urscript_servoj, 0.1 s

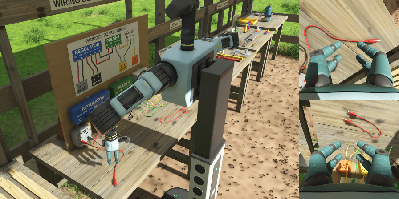R joints 90 110 -109 133 76 -73 -75, 298 -402 237, 6 2 -100, -18 98 1, 36, tips 19 -26 131, 19 26 131, -19 26 131, -19 -26 131. L joints 39 82 -88 123 52 -55 5, 275 325 85, 0 0 -100, -66 75 0, 36, tips 19 26 131, 19 -26 131, -19 -26 131, -19 26 131. Torso joints 856. Base. Camera -446 1030 992, 49 -72 -49, -83 -56 -2
servoj([1.5699, 1.9126, -1.8960, 2.3154, 1.3338, -1.2656, -1.3154]) # right
rq_move(173) # right
set_thumb([0.019, -0.026, 0.131]) # right
set_index([0.019, 0.026, 0.131]) # right
set_middle([-0.019, 0.026, 0.131]) # right
set_ring([-0.019, -0.026, 0.131]) # right
servoj([0.6790, 1.4295, -1.5424, 2.1487, 0.9095, -0.9655, 0.0830]) # left
rq_move(174) # left
set_thumb([0.019, 0.026, 0.131]) # left
set_index([0.019, -0.026, 0.131]) # left
set_middle([-0.019, -0.026, 0.131]) # left
set_ring([-0.019, 0.026, 0.131]) # left
set_torso([0.856])
set_base([0.000, 0.000, 0.0000])

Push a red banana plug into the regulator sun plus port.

servoj([0.6361, 1.4677, -1.5172, 2.1841, 0.8969, -0.9512, 0.5757]) # left
rq_move(172) # left
